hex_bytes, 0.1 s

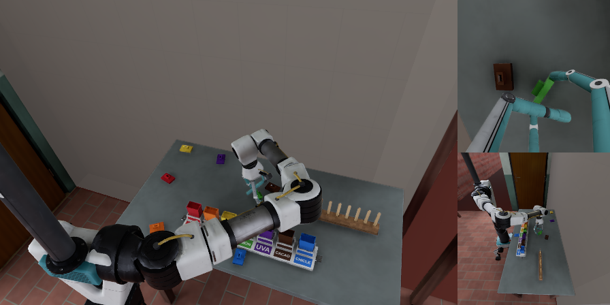R 46 1090 858, 20 98 7, -92 22 -34, 74, tips 0 53 154, 33 19 200, -33 19 200. Base. Camera 1131, -6 70 71, 100 8 0

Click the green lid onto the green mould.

8018087EF8D9809817AA0800800800800800800800800800800800800
